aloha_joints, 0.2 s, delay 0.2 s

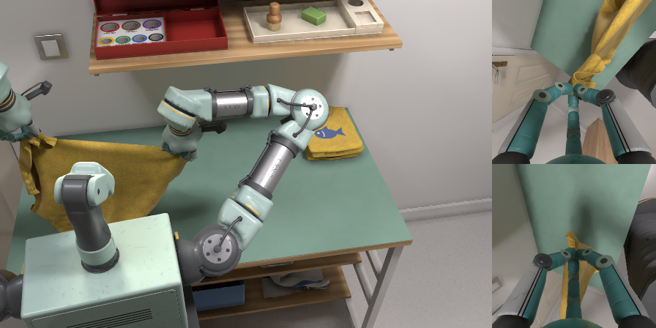R joints 122 49 -78 136 -118 125 80, 373 -207 1124, 41 -3 -91, -74 56 -36, 1, tips 0 -6 147, 4 7 147, -10 5 141. L joints 127 37 -75 112 -118 133 -93, 412 148 1223, 38 -3 -92, -54 -82 -19, 1, tips 0 6 147, 7 -6 147, -8 -6 147. Torso joints 315. Base. Camera -563 -117 1993, 69 -19 -70, -25 -97 1
[2.213, 0.638, -1.309, 1.956, -2.063, 2.314, -1.631, 0.01, 0.000, 0.006, 0.147, 0.007, -0.006, 0.147, -0.008, -0.006, 0.147, 2.127, 0.851, -1.367, 2.377, -2.058, 2.177, 1.390, 0.01, 0.000, -0.006, 0.147, 0.004, 0.007, 0.147, -0.010, 0.005, 0.141, 0.315, 0.000, 0.000, 0.000]

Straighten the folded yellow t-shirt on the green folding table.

[2.318, 0.613, -1.260, 1.919, -2.030, 2.415, -1.662, 0.24, 0.000, -0.020, 0.128, -0.024, 0.014, 0.120, 0.023, 0.013, 0.119, 2.255, 0.865, -1.307, 2.357, -1.952, 2.267, 1.333, 0.17, 0.000, 0.020, 0.129, -0.026, -0.015, 0.119, 0.007, -0.004, 0.129, 0.314, 0.000, 0.000, 0.000]
